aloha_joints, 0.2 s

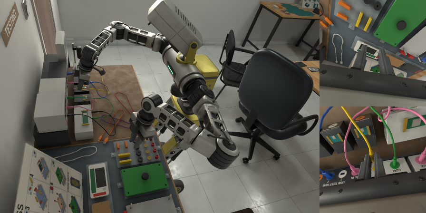R joints 96 31 -94 89 -100 81 -120, 546 -130 145, 29 -2 -96, 3 100 -1, 8. L joints 117 78 -103 133 -91 91 -111, 354 300 184, 25 7 -97, -25 97 0, 26. Torso joints 368. Base. Camera 523 797 902, -32 -65 -69, -94 30 15
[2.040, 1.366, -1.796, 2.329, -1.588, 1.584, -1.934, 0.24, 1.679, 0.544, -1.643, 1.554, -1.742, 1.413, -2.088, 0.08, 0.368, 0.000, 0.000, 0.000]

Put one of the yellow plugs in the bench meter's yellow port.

[2.040, 1.366, -1.796, 2.329, -1.588, 1.583, -1.935, 0.24, 1.652, 0.502, -1.649, 1.446, -1.755, 1.376, -2.150, 0.00, 0.368, 0.000, 0.000, 0.000]
